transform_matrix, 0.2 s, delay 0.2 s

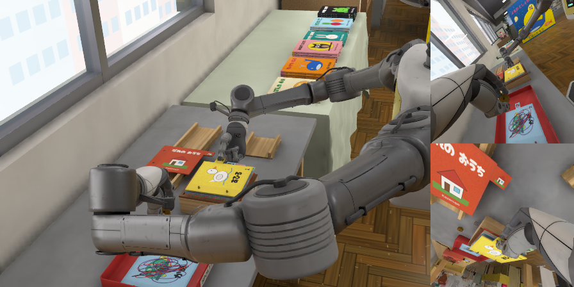R 593 -137 72, 0 100 2, -10 2 -99, 0, tips 18 44 132, 19 56 133, 7 49 68, -11 46 61. L 554 315 213, 0 -31 -95, -17 94 -30, 16, tips 16 -33 134, 26 -65 135, 7 -65 134, -11 -47 60. Base. Camera 139 1069 816, 32 -82 -47, -94 -34 -5
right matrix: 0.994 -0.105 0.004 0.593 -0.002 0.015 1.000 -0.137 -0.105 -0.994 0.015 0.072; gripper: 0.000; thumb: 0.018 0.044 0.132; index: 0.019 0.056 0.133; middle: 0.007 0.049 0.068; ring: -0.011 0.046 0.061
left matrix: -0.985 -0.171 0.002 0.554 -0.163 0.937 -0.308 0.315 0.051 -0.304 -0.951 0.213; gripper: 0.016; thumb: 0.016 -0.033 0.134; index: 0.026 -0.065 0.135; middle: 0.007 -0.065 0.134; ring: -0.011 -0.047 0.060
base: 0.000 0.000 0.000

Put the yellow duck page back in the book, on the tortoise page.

right matrix: 0.994 -0.107 0.004 0.593 -0.003 0.013 1.000 -0.137 -0.107 -0.994 0.013 0.066; thumb: 0.020 0.064 0.123; index: 0.022 0.038 0.123; middle: 0.007 0.048 0.068; ring: -0.011 0.045 0.061
left gripper: 0.001; thumb: 0.010 -0.047 0.130; index: 0.024 -0.058 0.133; middle: 0.007 -0.059 0.131; ring: -0.011 -0.046 0.060
